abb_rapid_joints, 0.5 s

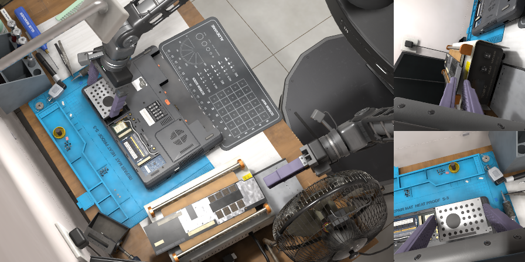R joints 8 65 -4 42 -15 48 -4, 781 -311 77, 39 0 -92, -2 -100 -1, 99. L joints 9 41 6 137 -7 -70 66, 586 130 130, 95 -16 -26, -26 4 -97, 15. Torso joints 524. Camera 918 375 1568, -17 -29 -94, -81 58 -3
T_ROB_R: MoveAbsJ [8.2,65.0,-3.9,41.5,-15.0,47.8,-4.3], vmax, fine, tool0;
T_ROB_R: g_MoveTo 99.3;
T_ROB_L: MoveAbsJ [9.2,40.7,5.6,137.4,-7.3,-70.3,65.9], vmax, fine, tool0;
T_ROB_L: g_MoveTo 14.6;
Set_torso [524.2];

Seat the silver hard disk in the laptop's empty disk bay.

T_ROB_R: MoveAbsJ [8.2,65.2,-4.0,41.5,-15.0,47.7,-4.2], vmax, fine, tool0;
T_ROB_R: g_MoveTo 93.8;
T_ROB_L: MoveAbsJ [9.3,40.9,5.6,136.8,-7.4,-69.9,65.9], vmax, fine, tool0;
